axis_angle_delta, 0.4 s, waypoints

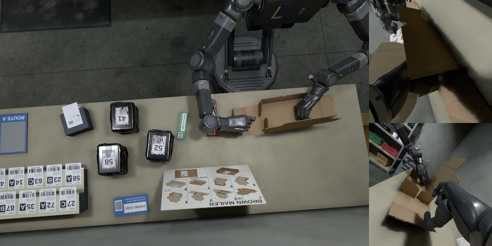R 542 -212 82, 0 55 -84, 1 84 55, 30, tips 17 15 107, 16 76 108, 6 43 74, -10 40 66, -22 39 60. L 537 104 26, 76 21 -62, -23 97 4, 0, tips 16 -42 123, 20 -55 126, 6 -52 124, -12 -48 120, -27 -51 108. Base. Camera 722 -518 1339, -15 1 -99, 7 100 0

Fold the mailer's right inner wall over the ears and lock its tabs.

right position: 0.3 -4.0 -1.5; rotation: 1.00 -0.05 0.05 1.1; gripper: 2.8; thumb: -0.1 0.2 0.0; index: 0.0 0.0 0.0; middle: 0.0 0.0 0.0; ring: 0.0 0.0 0.0; little: 0.1 0.0 0.0
left position: -0.2 -0.3 -1.0; rotation: 0.08 0.93 -0.35 0.8; thumb: 0.6 -3.9 -2.5; index: 0.0 2.7 -1.4; middle: -0.1 0.9 -0.5; ring: 0.0 0.2 -0.1; little: 0.0 0.0 0.0
base: 0.0 0.0 0.0
